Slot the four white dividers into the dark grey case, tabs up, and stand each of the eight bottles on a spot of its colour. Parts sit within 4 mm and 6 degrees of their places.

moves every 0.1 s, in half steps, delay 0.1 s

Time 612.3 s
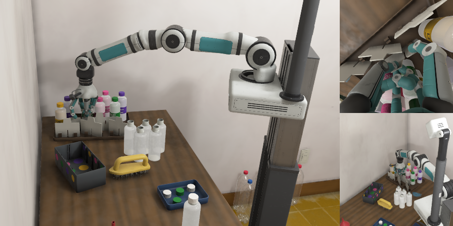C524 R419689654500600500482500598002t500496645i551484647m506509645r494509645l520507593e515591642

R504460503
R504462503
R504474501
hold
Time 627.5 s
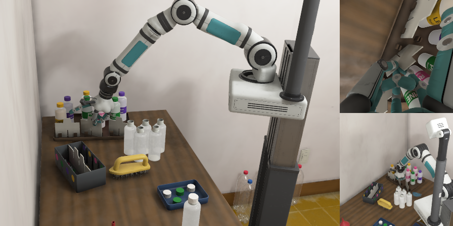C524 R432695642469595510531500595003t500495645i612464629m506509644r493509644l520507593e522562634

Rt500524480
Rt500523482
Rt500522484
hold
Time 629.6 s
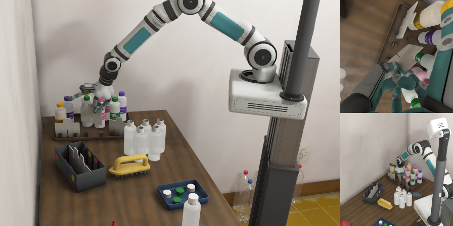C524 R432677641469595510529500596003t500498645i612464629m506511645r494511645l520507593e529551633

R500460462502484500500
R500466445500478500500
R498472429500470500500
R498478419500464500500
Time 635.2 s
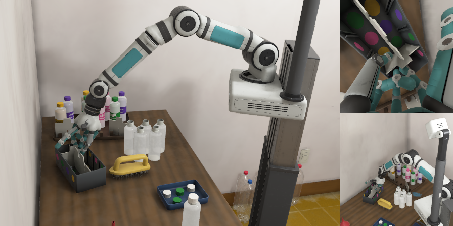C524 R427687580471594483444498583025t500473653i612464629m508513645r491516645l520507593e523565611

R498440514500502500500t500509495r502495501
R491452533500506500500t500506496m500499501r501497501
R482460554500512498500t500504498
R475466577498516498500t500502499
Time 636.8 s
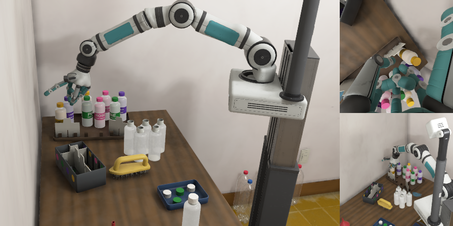C524 R407668638468595494481500598014t500484647i612464629m508512647r492511647l520507593e520567636

hold
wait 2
Rm502501500r499502500
hold
hold
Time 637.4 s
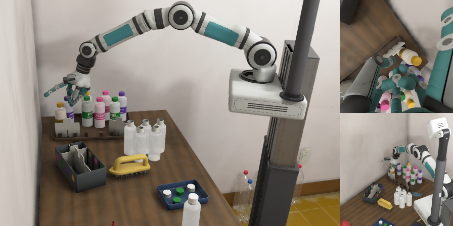C524 R407669638468595494482500598017t500484647i612464629m510513647r491513647l520507593e520568636

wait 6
R504506503
R504518503
R502538502
R502554502
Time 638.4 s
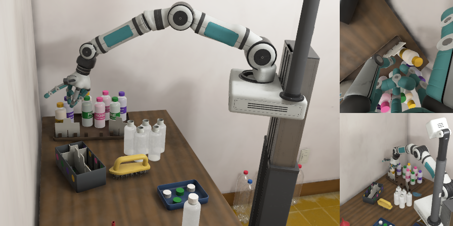C524 R407672638468595494482500598017t500484647i612464629m510513647r491513647l520507593e519570636

R504570503
R502576502500500502500
R502568502
R504552503
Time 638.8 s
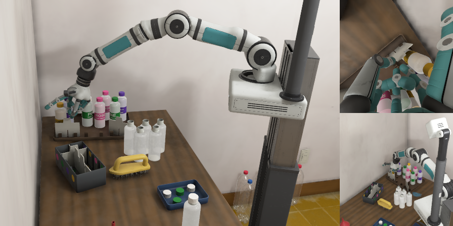C524 R407688639468595494482500598017t500484647i612464629m510513647r491513647l520507593e516581637

R504534501
R504520501
hold
R502500502
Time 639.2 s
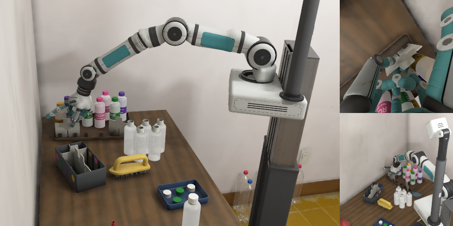C524 R407695638468595494482500598017t500484647i612464629m510513647r491513647l520507593e515584637

hold
hold
Rt500511498m495494499r504494499
Rt500516495m491489493r508488493
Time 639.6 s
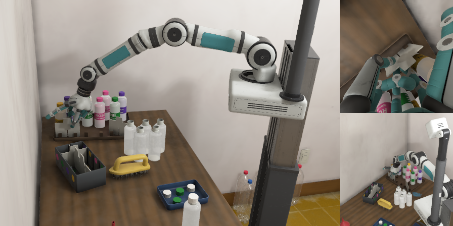C524 R407695639468594494482500598015t500485646i612464629m509512647r491513647l520507593e515585637

Rt500517493m491488492r508488492
Rt500512493m491488491r509488491
Rt500518489m491489491r509489491
Rt500520488
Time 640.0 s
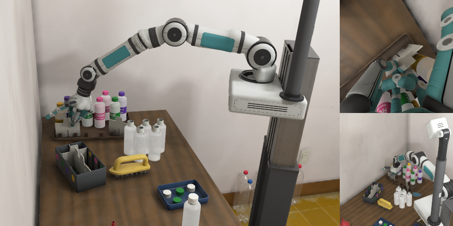C524 R407695639468594494482500598002t500493645i612464629m506507645r494507644l520507593e515585637

hold
Rm491488490r509489490
Rr509488490
Rt500517487
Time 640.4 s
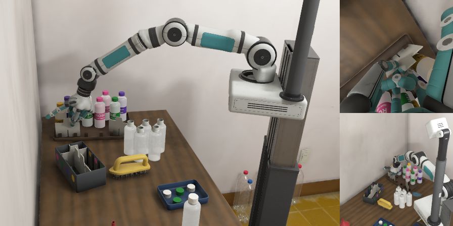C524 R407695638468594494482500598002t500496645i612464629m506509645r494509645l520507593e515585637

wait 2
R504488503
R504480503
R504468503
R504462501
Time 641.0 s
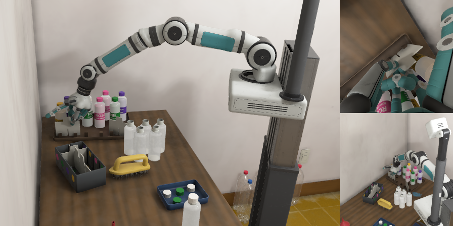C524 R407692639468594494482500598002t500496645i612464629m506509645r494509645l520507593e516582637

R502464500
R502474502
hold
R504494503
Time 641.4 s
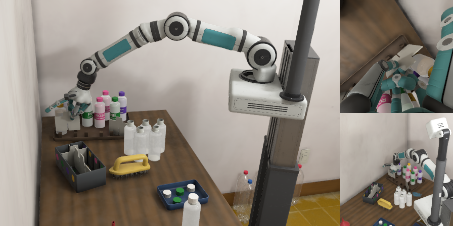C524 R407686639468594494482500598002t500496645i612464629m506509645r494509645l520507593e517578637

R504498501
hold
hold
hold
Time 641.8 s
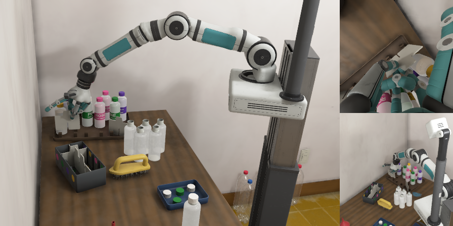C524 R407687638468595494482500598002t500496645i612464629m506509645r494509645l520507593e517578636

hold
R504498501
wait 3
R504490501
R505482497
R510472483500496500500
R519468466500494500500
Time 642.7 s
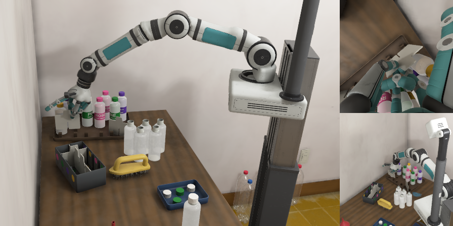C524 R407684637468595494481500598002t500496645i612464629m506509645r494509645l520507593e517575636

R526466445500490500500
R533470428500488500500
R539472415498486500500
R541472409498484500500
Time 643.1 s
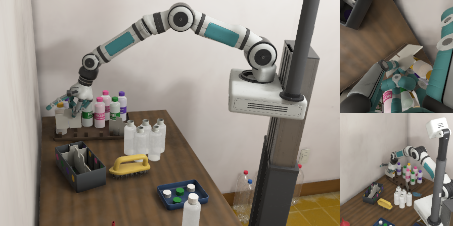C524 R414677621469594491472500596002t500496645i612464629m506509645r494509645l520507593e521565629

R542472405498482500500
R544472405498484500500
R544472405498484500500
R544472405498482500500
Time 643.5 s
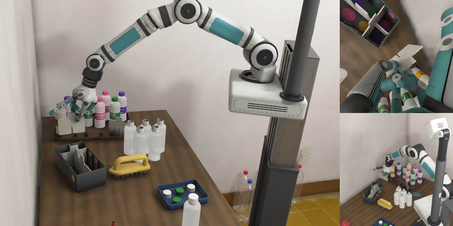C524 R422672600470594486460501592002t500496645i612464629m506509645r494509645l520507593e526556620

R544474405498482500500
R541474409498484500500
R536478416500486500500
R533484428500488500500
